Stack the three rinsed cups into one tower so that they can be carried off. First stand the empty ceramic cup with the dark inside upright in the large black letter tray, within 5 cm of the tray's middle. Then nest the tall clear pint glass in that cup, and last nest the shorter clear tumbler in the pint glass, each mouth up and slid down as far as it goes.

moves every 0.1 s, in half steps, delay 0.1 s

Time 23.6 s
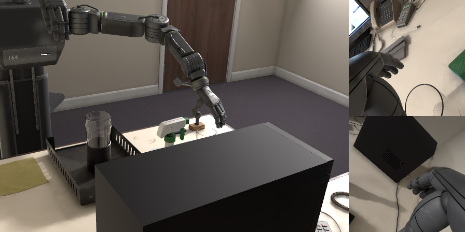C525 R429568517500600500551500414080t513490603i518589604m503590605r489590602l476588586e344540555 L539655574499600500428499569081t513519599i518403600m503402601r489402598l477405581e489594657

hold
hold
hold
L496498499
L496502499t500498501i500503502m500504502r500503502l500502501
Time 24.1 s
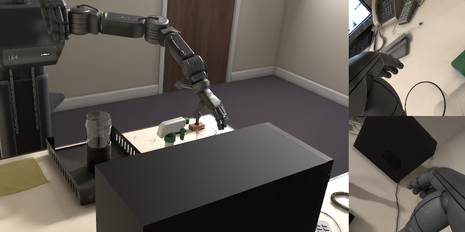C525 R429568517500600500551500414080t513490603i518589604m503590605r489590602l476588586e344540555 L539656574500600500427500568081t513519599i518403600m503402601r489402598l477405581e489595656

L496520499t500492504i500509505m500510504r500509504l500507505
L494540498t500489505i500513505m500513503r500513504l500509506
L494546498i500514503m500512502r500512502l500509506
L496540499t500491502i500510501m500510501r500510501l500508504
L498522501t500492501i500509500m500512500r500511500l500506503
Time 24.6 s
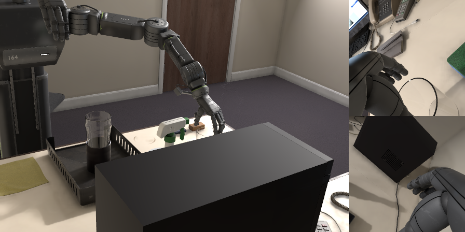C525 R429568517500600500551500414080t513490603i518589604m503590605r489590602l476588586e344540555 L539662573500600500427500568078t512508604i518418605m503417605r489416602l477415588e489598654

Li500512500m500512500r500512500l500507503
Lt500499500i500506500m500510500r500511500l500504502
Lt500495501i500501500m501500500r500504500l500508502
L496498501t500485502i500502501m500499500
Lt500478502i500505501m500501500
